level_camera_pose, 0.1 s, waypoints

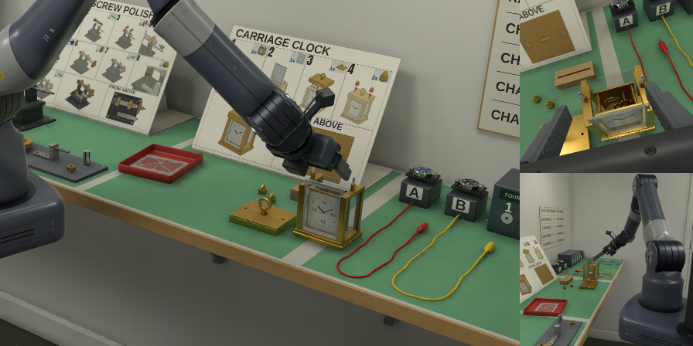R 142 547 1414, 42 60 68, 85 1 -53, 84. Camera 697, 2 37 93, 100 -6 0
R536637603542560568585501447084

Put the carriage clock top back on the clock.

R524635607541560568585502447077
